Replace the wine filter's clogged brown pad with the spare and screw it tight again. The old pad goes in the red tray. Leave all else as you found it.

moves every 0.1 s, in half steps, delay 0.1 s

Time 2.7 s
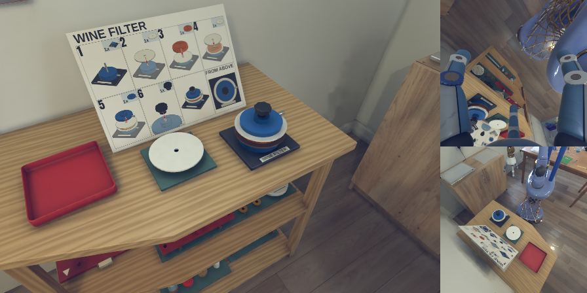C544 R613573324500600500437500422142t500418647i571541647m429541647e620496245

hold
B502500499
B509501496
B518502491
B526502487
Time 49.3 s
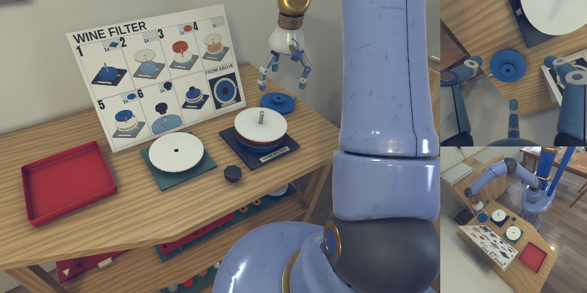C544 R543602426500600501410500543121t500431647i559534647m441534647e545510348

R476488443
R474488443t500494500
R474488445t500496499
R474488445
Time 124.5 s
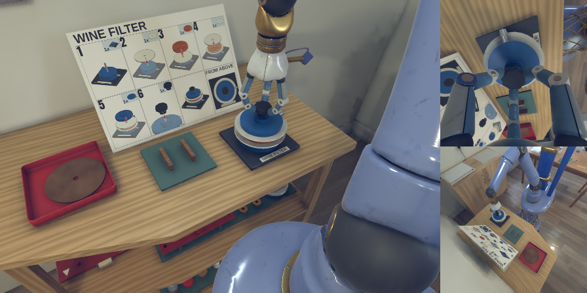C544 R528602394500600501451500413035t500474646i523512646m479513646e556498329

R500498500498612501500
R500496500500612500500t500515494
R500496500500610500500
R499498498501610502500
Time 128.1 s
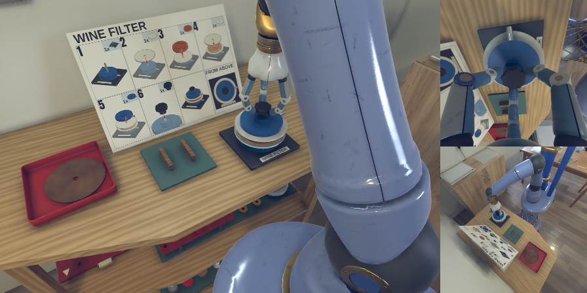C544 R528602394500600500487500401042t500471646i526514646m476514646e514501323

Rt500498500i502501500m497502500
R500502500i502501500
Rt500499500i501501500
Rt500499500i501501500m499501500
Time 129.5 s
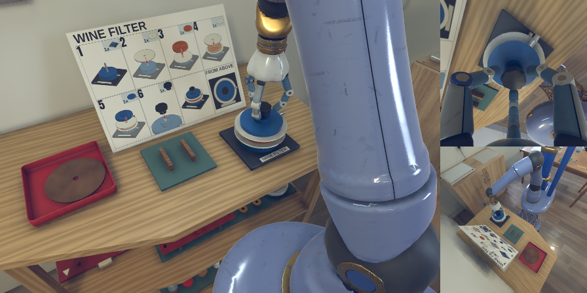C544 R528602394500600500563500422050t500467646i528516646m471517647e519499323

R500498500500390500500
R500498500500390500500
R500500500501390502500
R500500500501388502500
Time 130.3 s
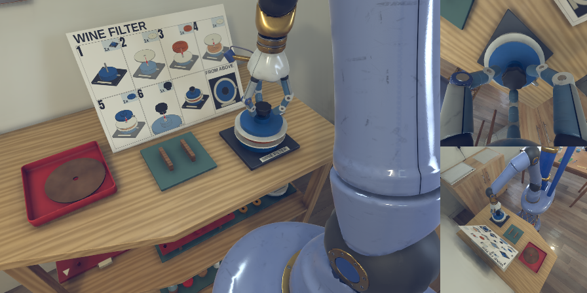C544 R528602394500600500563500577050t500467646i528516646m471517647e530497324

R500498500500390500500
R500498500500390500500
R500500500500388500500
R500500500500390500500
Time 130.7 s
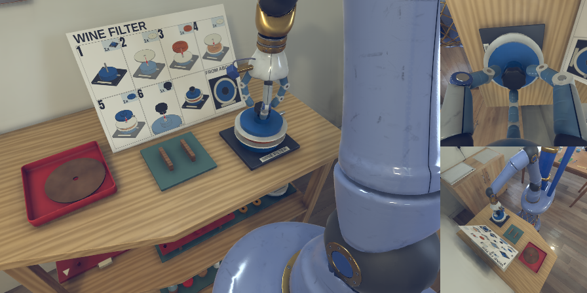C544 R528602394500600500485500599050t500467646i528516646m471517647e534496324

R500500500500390500500
R500498500500390500500
R500498500500390500500
R500500500500390500500
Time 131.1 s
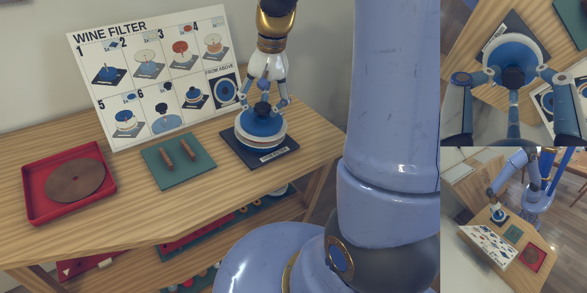C544 R528602394500600500423500563050t500467646i528516646m471517647e536496325

R500500500502390499500
R500498500502390499500
R500498500499390498500
R500500500499390498500
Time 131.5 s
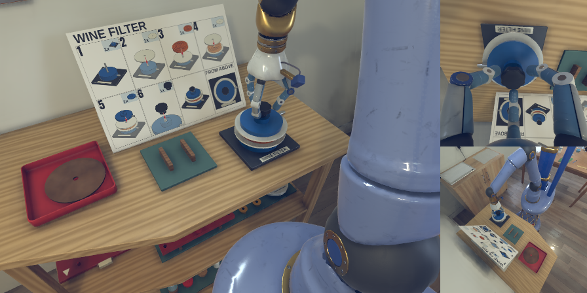C544 R528601394500600500403500475050t500467646i528516646m471517647e539496325

R500500500500390500500
R500500500500390500500
R500500500500390500500
R500498500502390499500
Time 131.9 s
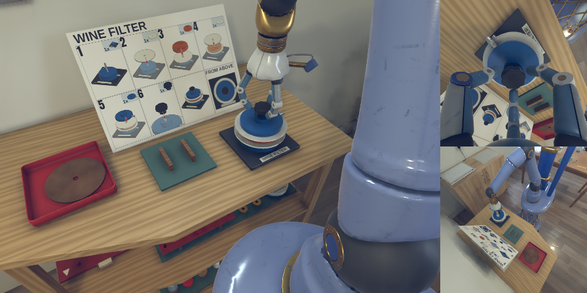C544 R528602394500600500454500411050t500467646i528516646m471517647e542496326

R500498500500392500500t500501500i498499500m502499500e524500503
R502502499500414500500t500507500i494496500m507496500e552506513
R502502499500440500500t500511500i490494500m510494500e579514519
R502498499500454500500t500506500i496498500m504497500e591522522
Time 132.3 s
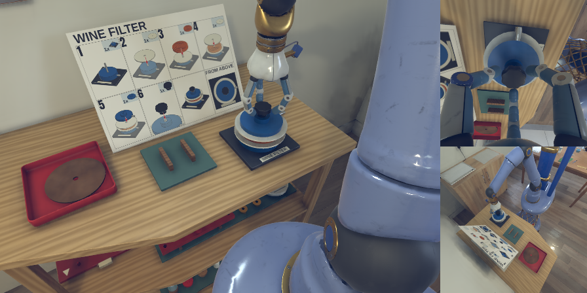C544 R528602394500600500523500403042t500471646i525514646m475515647e553498329

R500496500500470500500t500506497i492496496m509495496e566520517
R498498501501488502500t500516492i481489489m521489488
Rt500524487i472483481m532483479
Ri474484483m530484481
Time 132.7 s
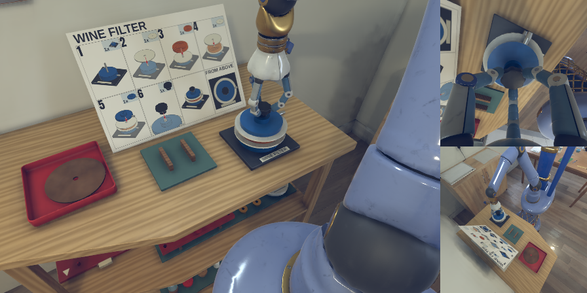C544 R528602394500600500540500408035t500474646i521512645m478513646e561500331

Rt500522489
hold
R500496500500508500500
R500496500500536500500e506500500
R500496500500566500500t500518492i478486488m524485486
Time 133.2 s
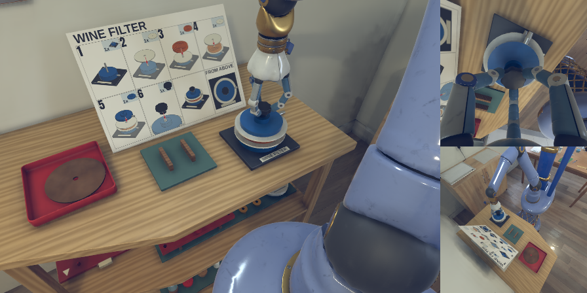C544 R528602394500600500535500406034t500475645i521512645m479513646e562500331

R500496500501590502500t500515493i481489490m520487488
R500498500500604500500t500518492i478487488m523485486
R500498500500610500500t500520490i475485485m526483483
R500496500500612500500t500522489i473485483m528482481
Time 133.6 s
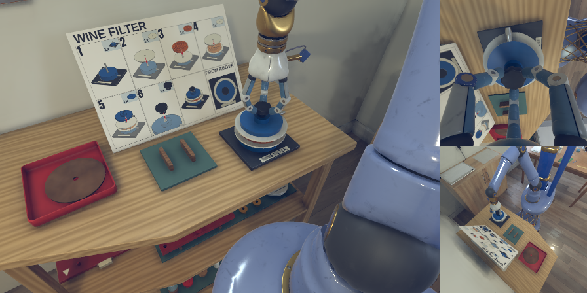C544 R528602394500600500466500406034t500475645i521512645m479513646e557499330

R500496500501610502500
R500498500501610502500
R500496500500612500500
R500496500500612500500
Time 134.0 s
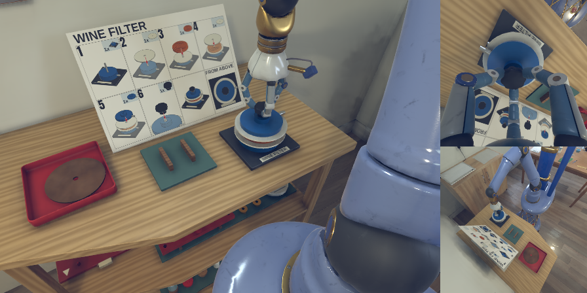C544 R528602394499600500412499453034t500475645i521512645m479513646e553497328

R500498500500610500500
R500496500500610500500
R500496500500610500500
R500498500500610500500
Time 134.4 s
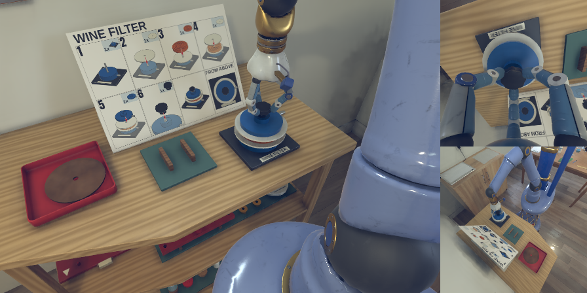C544 R528602394500600500406500534034t500475645i521512645m479513646e548497327

R500498500500610500500
R502496499500610500500
R502496499500610500500
R499498498500612500500
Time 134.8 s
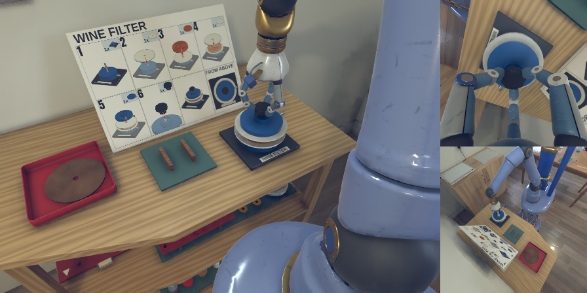C544 R528602394500600500472500596034t500475645i521512645m479513646e544496327

R499498498500612500500
R499498498500610500500
R499498498500610500500e494498495
R499498498500610500500
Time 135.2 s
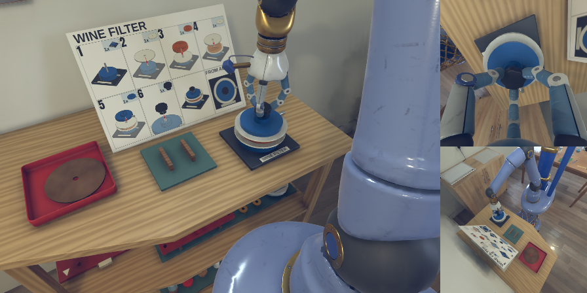C544 R528602394500600500553500585034t500475645i521512645m479513646e541496326

R499498498500610500500
R499498498500610500500
R499498498500610500500
R499498498500604500500i474484484m527481482
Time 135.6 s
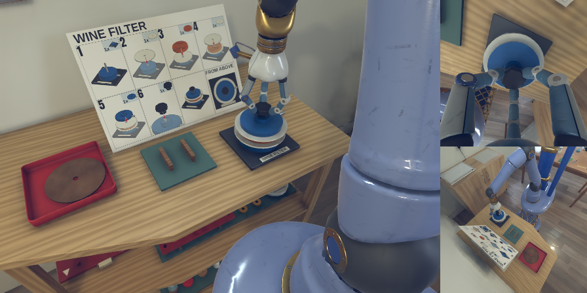C544 R528602394500600500598500518034t500475645i521512645m479513646e538496326

R499498498500582500500
R497498499500564500500
R497498499500554500500
R497498499500550500500
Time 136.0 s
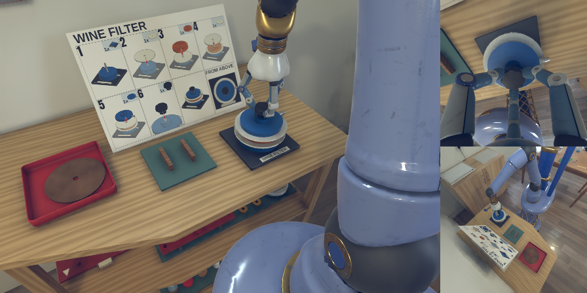C544 R528602394500600500592500460034t500475645i522511645m479513646e536496325

R497498499501550502500
R498498501501552502500
R498498501498550501500i472486484m525480482
R498498501498550501500
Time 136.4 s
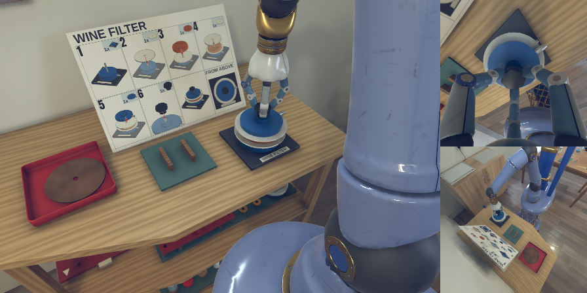C544 R528602394500600500570500429034t500475645i522511645m480514646e535496325

R498498501500552500500
R498498501500552500500i471487484m524478482
R500498500500550500500
R500498500500546500500
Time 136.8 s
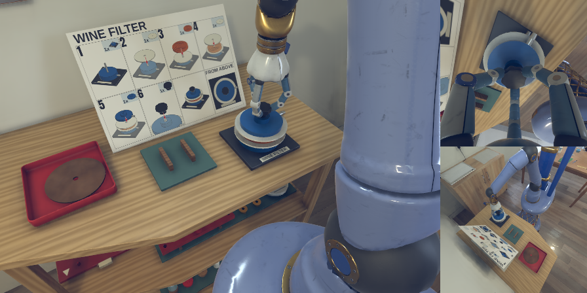C544 R528602394500600500539500408034t500475645i523510645m481514645e533496325

R500498500501534502500i469489483m523477482
R501498502501524502500
R500498500500518500500i468491483m521476482e485502498
R500498500498518501500e472504496
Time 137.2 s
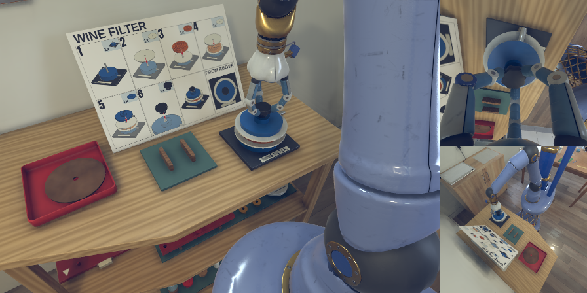C544 R528602394500600500518500402034t500475645i524508645m482515645e531497324

R500500500498518501500i467493483m521474482e468506498
R500498500500518500500e467506496
R500498500500518500500e469506495
R500500500500500500500i467495483m520473481e502500499
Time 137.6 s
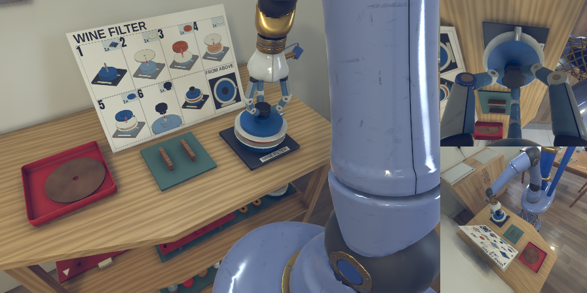C544 R528602394500600500507500400034t500475645i524508645m482515645e524498324

hold
hold
hold
Ri467495483m520472481
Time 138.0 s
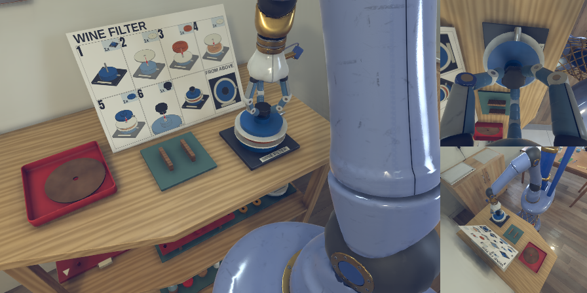C544 R528602394501600500509500400034t500475645i524509645m481514645e526498324

Rt500520490i470492484m522476482
Rt500509496i487496495m509488494
R500498500501500502500t500499500i500500501m500500501
R500486500i500501500m499501500
R500470500t500499500i500502500m498501500
R501444496t500498500i501501499m498501499
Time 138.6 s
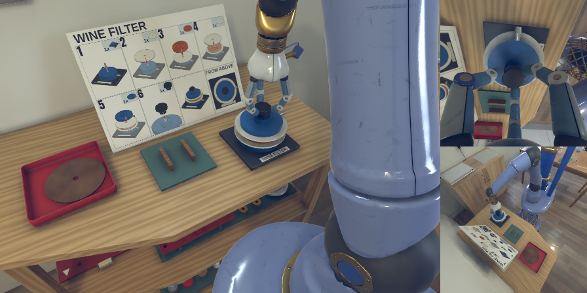C544 R528600394500600500510500400037t500473645i525509646m480515646e527497322

R502422493t500495500i504504500m494503500e506486465
R505416477t500489501i509508501m488505501e500484452
R506416458t500484501i513511501m484506501e502482439
R509428449t500481501i515512501m482508501e504484438
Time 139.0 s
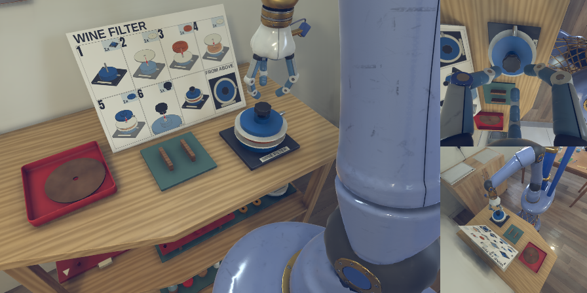C544 R528584391500600501509501400053t500465646i531515646m472519646e529493311

R509446449t500481500i516511500m483509500e503488444
R508458453t500482500i516510500m483509500e501492449
R508466458496500499500t500482500i516510500m483509500e496496459
R504474467t500485501i516510500m483509500e482500468
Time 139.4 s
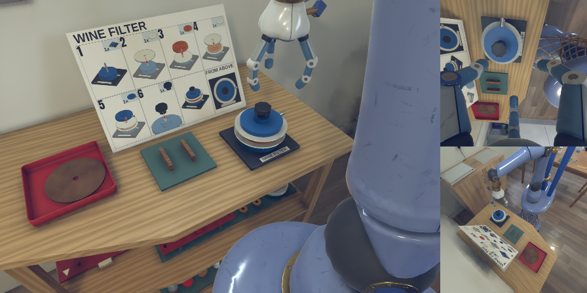C544 R530573381499600501509501400094t500443647i547527647m453528647e530491302

R503486482t500482500i516510500m484509500
Rt500486499i514508499m487508499
Rt500491499
R499500498
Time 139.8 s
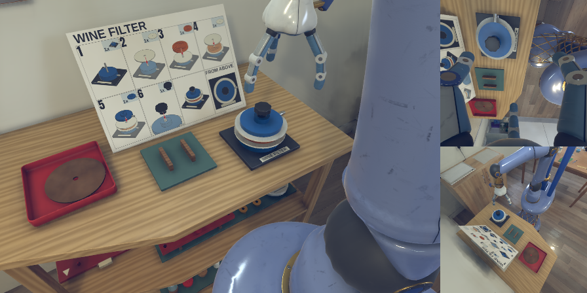C544 R531569377499600500509500400141t500421647i568539647m433539647e528491297

Rm499500500
hold
hold
hold
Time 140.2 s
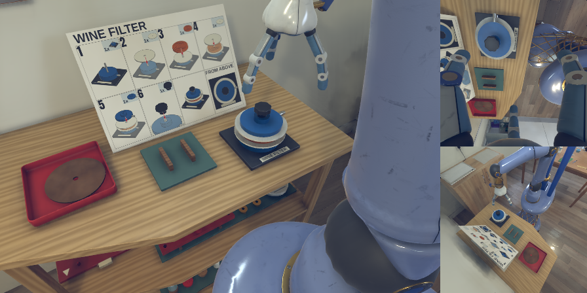C544 R531569377500600500509500400142t500418646i571541646m429541646e528491297

hold
hold
hold
hold
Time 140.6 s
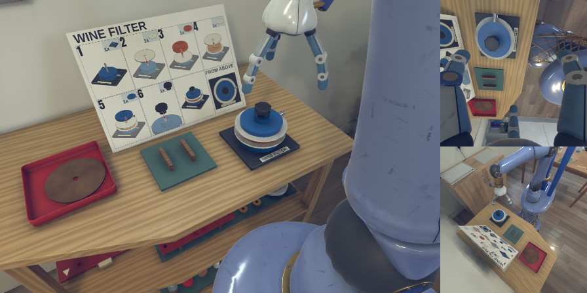C544 R531569377500600500509500400142t500418646i571541646m429541646e528491297

hold
hold
hold
hold
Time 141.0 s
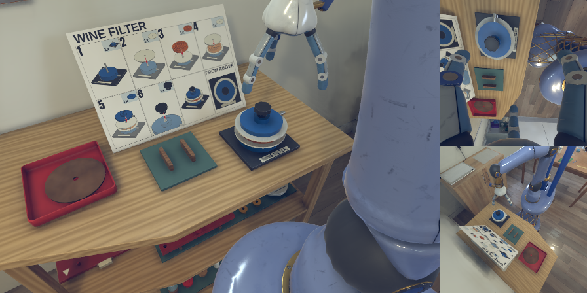C544 R531569377500600500509500400142t500418646i571541646m429541646e528491297

done
